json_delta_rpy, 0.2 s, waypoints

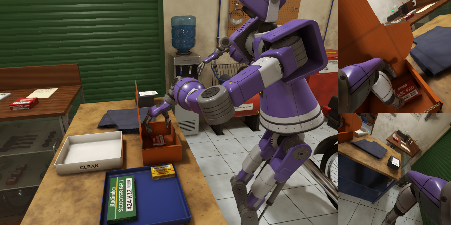R 214 -511 1031, 0 0 -100, 100 0 0, 96, tips 15 -12 123, 21 106 124, 4 106 125, -13 107 122. L 504 54 928, 2 -8 -100, -98 -21 0, 61, tips 15 -7 125, 21 -83 126, 4 -83 125, -13 -83 121. Camera 395 989 1402, 5 -92 -40, -100 -5 -3

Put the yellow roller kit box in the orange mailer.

{"right": {"position": {"x": -0.1, "y": 0.3, "z": 0.4}}, "left": {"position": {"x": -14.0, "y": 33.2, "z": 25.0}, "rotation": {"roll": 0.0, "pitch": 0.3, "yaw": -0.6}, "grip": 0.88, "thumb": {"thumb_x": 0.0, "thumb_y": 13.0, "thumb_z": 0.0}, "index": {"index_x": 0.0, "index_y": -16.0, "index_z": 0.0}, "middle": {"middle_x": 0.0, "middle_y": -15.0, "middle_z": 0.0}, "ring": {"ring_x": 0.0, "ring_y": -14.0, "ring_z": 0.0}}}
